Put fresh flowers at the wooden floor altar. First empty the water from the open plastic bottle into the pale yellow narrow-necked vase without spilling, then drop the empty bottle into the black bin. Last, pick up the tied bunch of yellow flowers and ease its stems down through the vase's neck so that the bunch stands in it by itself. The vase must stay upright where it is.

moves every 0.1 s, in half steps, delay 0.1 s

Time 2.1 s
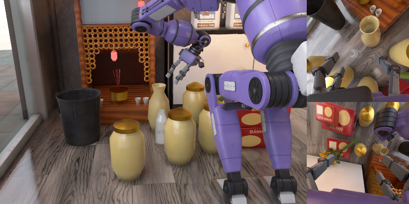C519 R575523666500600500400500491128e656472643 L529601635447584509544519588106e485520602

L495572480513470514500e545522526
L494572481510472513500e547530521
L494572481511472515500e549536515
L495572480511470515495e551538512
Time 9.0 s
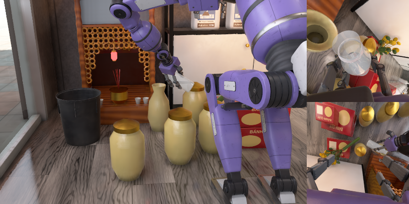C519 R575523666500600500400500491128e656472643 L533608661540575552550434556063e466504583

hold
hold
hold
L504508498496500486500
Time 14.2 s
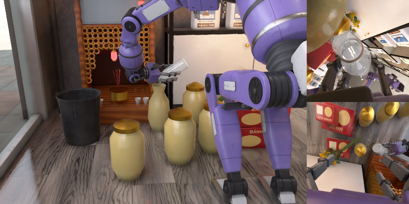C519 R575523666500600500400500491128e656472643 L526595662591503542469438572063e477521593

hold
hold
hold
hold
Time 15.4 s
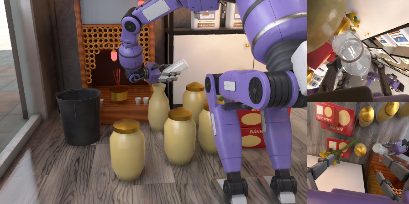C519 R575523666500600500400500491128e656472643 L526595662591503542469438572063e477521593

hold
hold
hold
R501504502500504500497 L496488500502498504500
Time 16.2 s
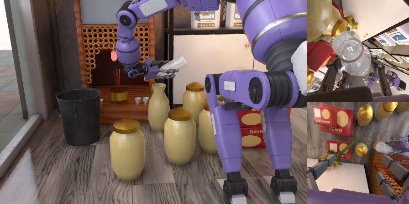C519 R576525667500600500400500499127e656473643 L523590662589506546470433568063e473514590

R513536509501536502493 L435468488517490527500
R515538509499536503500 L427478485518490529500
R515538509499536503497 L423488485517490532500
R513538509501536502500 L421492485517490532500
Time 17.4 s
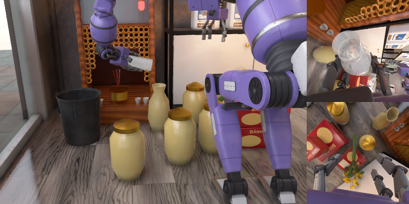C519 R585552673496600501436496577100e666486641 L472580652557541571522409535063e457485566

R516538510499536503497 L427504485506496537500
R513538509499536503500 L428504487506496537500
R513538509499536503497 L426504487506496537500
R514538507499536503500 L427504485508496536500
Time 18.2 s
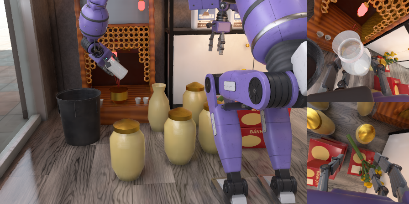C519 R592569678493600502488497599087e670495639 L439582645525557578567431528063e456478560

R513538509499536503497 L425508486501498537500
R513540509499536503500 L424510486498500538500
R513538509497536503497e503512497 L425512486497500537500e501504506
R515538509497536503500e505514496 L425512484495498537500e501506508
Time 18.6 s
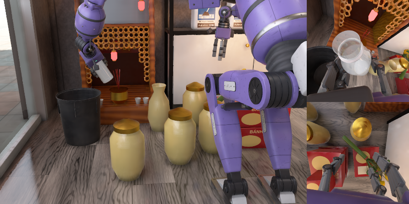C519 R595578680492600503517498599081e672500638 L423584642508561579584453528063e456479559

R514538511499536503497 L425512486495500537500
R515540509499536503500 L427514485494500536500
R513536509497536503500 L430516486494500536500
R512532508497532503500 L440516488493500534500
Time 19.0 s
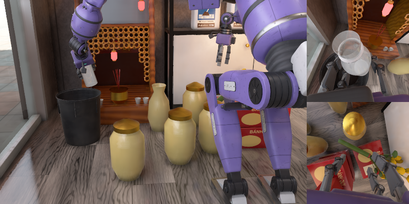C519 R598587682491600504544501590077e673504636 L406587639490564576593480529063e456481561

R510528507499526503500 L449514490493498527500
R507520506500518500500 L465512492495498518500
R503512503500512500500 L480508496497500512500
R503506501 L490504498
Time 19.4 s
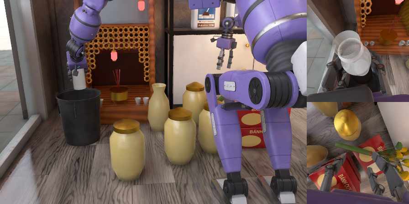C519 R600592683490599504559503580077e673508635 L396590636479565573596498529062e456486562

R503502501500502500500
hold
L501500502
hold
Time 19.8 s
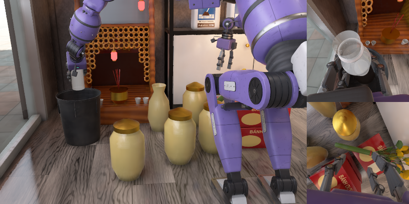C519 R600593684490599504561503579077e673508635 L395590636477565573596500530063e456486562

hold
hold
hold
hold
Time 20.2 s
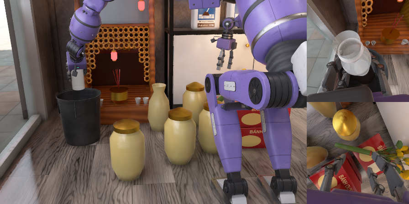C519 R600593684490599504561503579077e673508635 L396590636477565573596500530063e456486562

hold
hold
hold
hold
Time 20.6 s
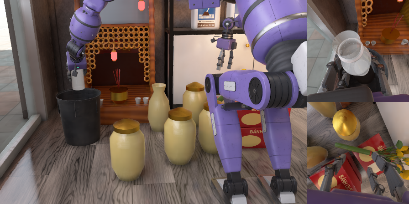C519 R600593684490599504561503579077e673508635 L396590636477565573596500530063e456486562

hold
hold
hold
hold
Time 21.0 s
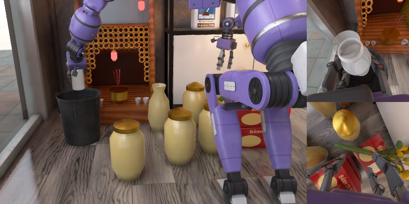C519 R600593684490599504561503579077e673508635 L396590636477565573596500530063e456486562

hold
hold
hold
hold
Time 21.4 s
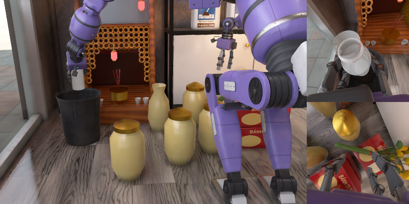C519 R600593684490599504561503579077e673508635 L396590636477565573596500530063e456486562

hold
hold
hold
hold
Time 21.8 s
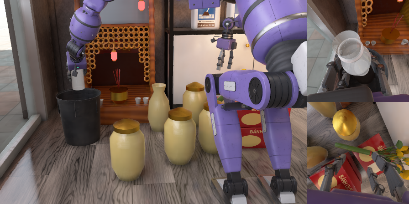C519 R600593684490599504561503579077e673508635 L396590636477565573596500530063e456486562

hold
hold
hold
hold
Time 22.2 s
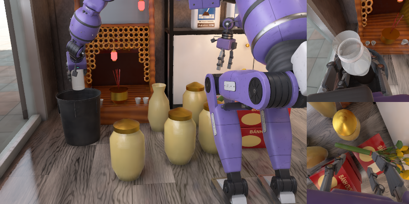C519 R600593684490599504561503579077e673508635 L396590636477565573596500530063e456486562

hold
hold
hold
hold
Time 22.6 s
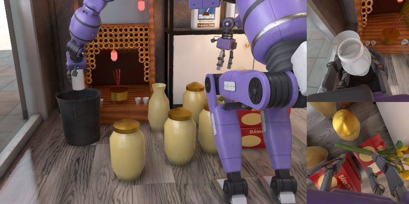C519 R600593684490599504561503579077e673508635 L396590636477565573596500530063e456486562

hold
hold
hold
hold
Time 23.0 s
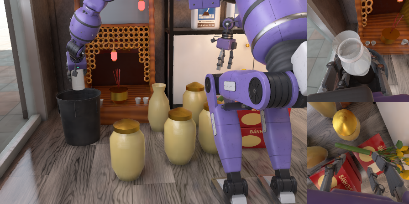C519 R600593684490599504561503579077e673508635 L396590636477565573596500530063e456486562

hold
hold
hold
hold
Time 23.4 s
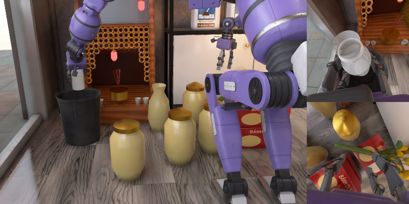C519 R600593684490599504561503579077e673508635 L396590636477565573596500530063e456486562

hold
hold
hold
hold
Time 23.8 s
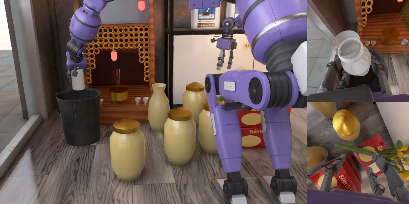C519 R600593684490599504561503579077e673508635 L396590636477565573596500530063e456486562

hold
hold
hold
hold
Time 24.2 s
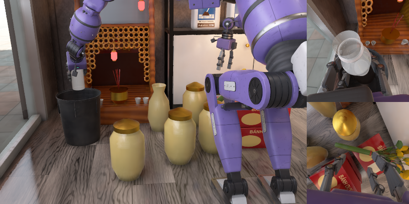C519 R600593684490599504561503579077e673508635 L396590636477565573596500530062e456486562

hold
hold
hold
hold
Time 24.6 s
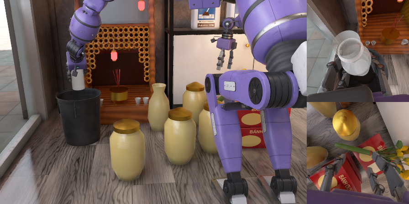C519 R600593684490599504561503579077e673508635 L396590636477565573596500530062e456486562

hold
hold
hold
hold
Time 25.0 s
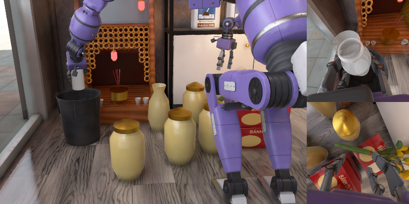C519 R600593684490599504561503579077e673508635 L396590636477565573596500530062e456486562

hold
hold
hold
hold
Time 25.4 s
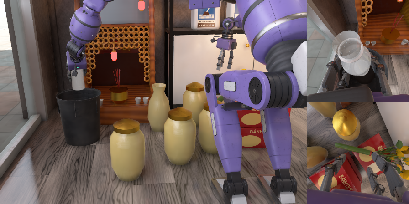C519 R600593684490599504561503579077e673508635 L396590636477565573596500530062e456486562

hold
hold
hold
hold
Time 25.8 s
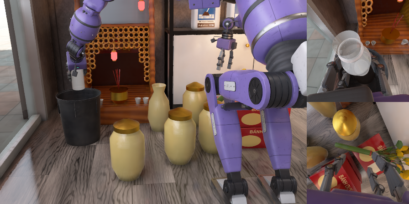C519 R600593684490599504561503579077e673508635 L396590636477565573596500530062e456486562

hold
hold
hold
hold
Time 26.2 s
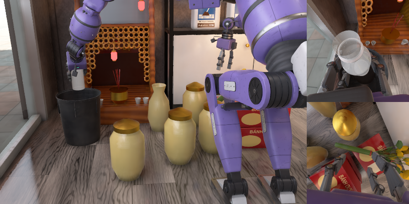C519 R600593684490599504561503579077e673508635 L396590636477565573596500530062e456486562

hold
hold
hold
hold
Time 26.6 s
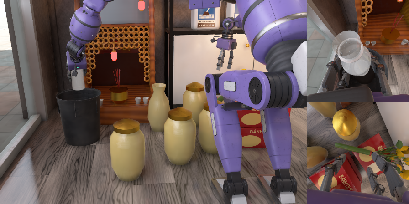C519 R600593684490599504561503579077e673508635 L396590636477565573596500530062e456486562

hold
hold
hold
hold
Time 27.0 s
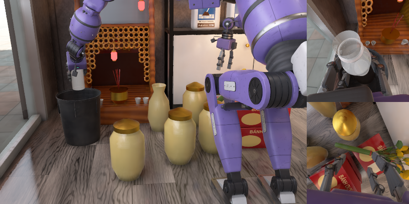C519 R600593684490599504561503579077e673508635 L396590636477565573596500530062e456486562

hold
hold
hold
hold
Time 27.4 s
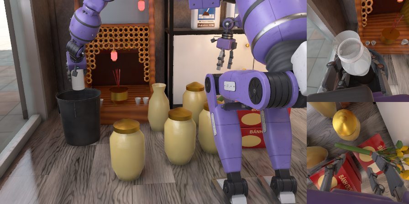C519 R600593684490599504561503579077e673508635 L396590636477565573596500530062e456486562

hold
hold
hold
hold
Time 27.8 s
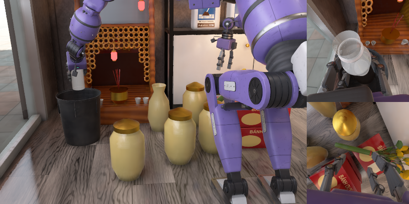C519 R600593684490599504561503579077e673508635 L396590636477565573596500530062e456486562

hold
hold
hold
hold
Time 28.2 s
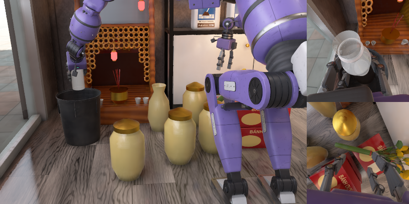C519 R600593684490599504561503579077e673508635 L396590636477565573596500530062e456486562

hold
hold
hold
hold
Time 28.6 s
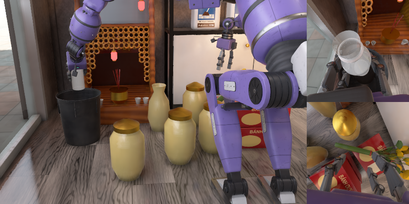C519 R600593684490599504561503579077e673508635 L396590636477565573596500530062e456486562

hold
hold
hold
hold
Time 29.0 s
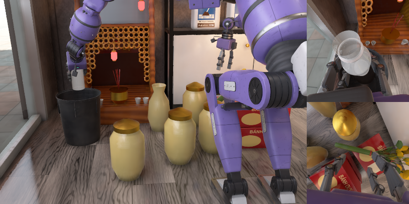C519 R600593684490599504561503579077e673508635 L396590636477565573596500530062e456486562

hold
hold
hold
hold
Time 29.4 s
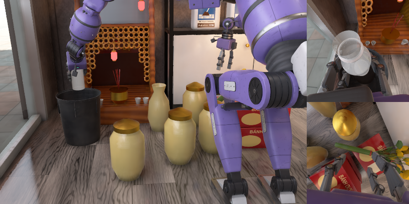C519 R600593684490599504561503579077e673508635 L396590636477565573596500530062e456486562

hold
hold
R500504500500504500500 L500500500500500500540
R503508501498510501500 L500500500500500500540
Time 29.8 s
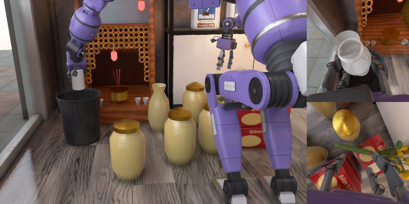C519 R600593684490599504561503579077e673508635 L396590636477565573596500530062e456486562

R503512503499518503500 L500500500500500500540
R506516504499524503500 L500500500500500500540
R509522505497530503500 L500500500500500500531
R510526507495534504500
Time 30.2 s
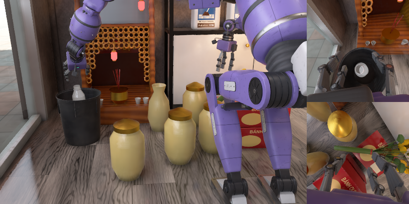C519 R601596684489599504573505569077e673510635 L396590636477564573596500530100e456486562

R510526507497536503500
R509526505497536503500
R508524507497536503500
R510526507496536502500
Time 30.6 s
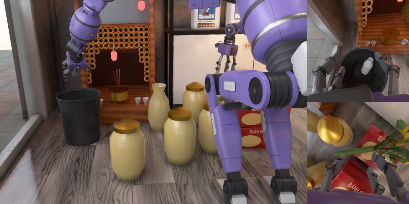C519 R603602686488599505589509545077e674514633 L396590636477565573596500530104e456486562

R510526507495536502500 L505498496500504500500
R510526507495536504500 L512498492500510500500
R510526507497536503500 L522496486498516501500
R510526507497536503500e498510496 L533494481498522501500
